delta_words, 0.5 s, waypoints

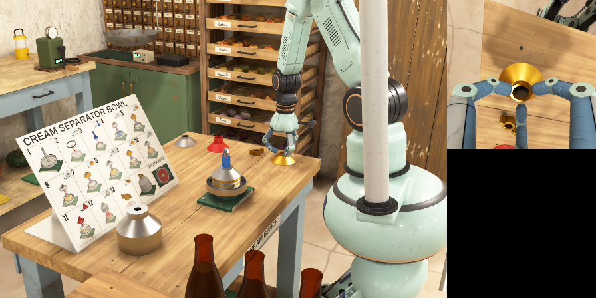R 199 634 1457, 0 100 0, -71 0 -71, 35, tips 0 -24 133, 23 13 132, -22 13 132. Base. Camera 1480, 0 39 92, 100 0 0

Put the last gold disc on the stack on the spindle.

R down 7 near 1 tipaway 0 close 19t500502498i495497498m505497498 B500500500
